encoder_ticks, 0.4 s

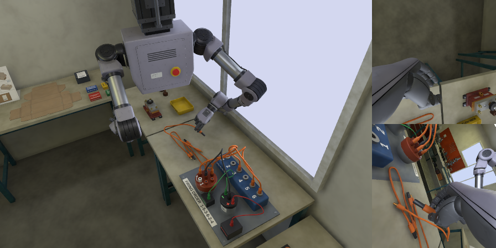R joints -56 32 107 -98 70 20, 19 -187 970, 22 42 -88, -67 72 18, 9, tips 15 38 124, 22 64 126, 5 61 125, -12 42 56, -28 40 51. L joints -59 -3 125 24 -38 112, 160 203 962, 71 -62 -35, 9 -41 91, 29, tips 14 -25 124, 22 -69 125, 5 -69 125, -11 -40 66, -27 -38 59. Torso joints 759. Base. Camera -1092 175 1983, 75 -19 -64, -29 -95 -6
1413,2417,3263,931,2846,2279,9,15,38,124,22,64,126,5,61,125,-12,42,56,-28,40,51,1380,2017,3475,2316,1614,3326,29,14,-25,124,22,-69,125,5,-69,125,-11,-40,66,-27,-38,59,759,0,0,2048

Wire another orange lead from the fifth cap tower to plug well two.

1425,2425,3303,946,2892,2250,0,19,71,108,20,45,119,5,44,117,-12,42,56,-27,40,51,1373,2062,3466,2483,1517,3367,29,14,-26,124,22,-69,125,5,-69,125,-12,-40,65,-27,-38,59,759,0,0,2048
